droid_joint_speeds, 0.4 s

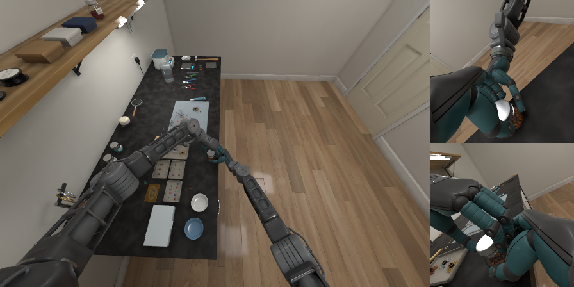R joints 33 -2 -43 44 107 -18 -18, 620 125 27, -1 91 -42, 100 1 1, 41, tips 15 14 125, 24 70 125, 5 70 125, -10 43 56. L joints 54 23 -60 54 91 -69 -74, 609 131 62, 0 2 -100, 0 100 2, 49, tips 15 -15 124, 21 -78 125, 4 -79 125, -12 -79 122. Torso joints 460. Base. Head 13 57. Camera 229 16 771, 54 13 -84, 23 -97 0

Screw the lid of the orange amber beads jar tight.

[0.00, 0.00, 0.00, 0.00, 0.00, 0.00, 0.00, 0.72, 0.000, 0.000, 0.000, 0.000, 0.000, 0.000, 0.000, 0.000, 0.000, 0.000, 0.000, 0.000, -0.25, 0.38, -0.08, 0.88, -1.02, 0.77, 2.25, 0.49, 0.000, 0.000, 0.000, 0.000, 0.000, 0.000, 0.000, 0.000, 0.000, 0.000, 0.000, 0.000, 0.000, 0.000, 0.000, 0.000, 0.00, 0.00]
